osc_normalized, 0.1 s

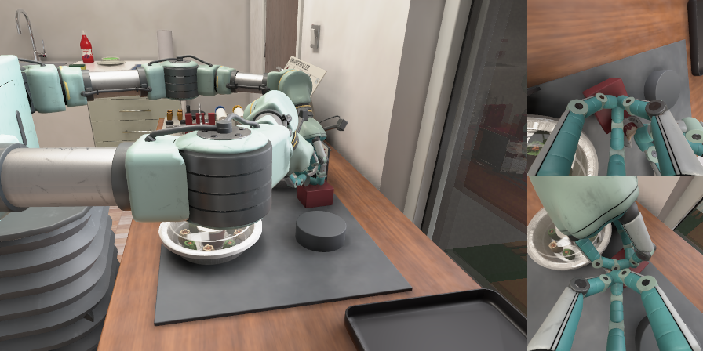R 637 45 89, 49 49 -72, 36 -86 -35, 0, tips 0 -5 145, 6 -4 144, -2 4 145. L 684 59 63, 10 -53 -84, 14 -83 54, 1, tips 0 10 145, 7 0 142, -7 0 142. Base. Camera 331 -656 425, 27 87 -41, 96 -29 2

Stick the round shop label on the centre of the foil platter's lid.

[-0.041, -0.042, 0.056, -0.002, 0.001, -0.007, 0.94, 0.000, -0.010, 0.009, 0.009, 0.006, 0.009, -0.006, 0.009, 0.009, -0.011, 0.011, 0.073, 0.015, 0.001, 0.001, 0.99, 0.000, 0.000, 0.000, 0.000, 0.000, 0.000, 0.000, 0.000, 0.000, 0.000, 0.000, 0.000]
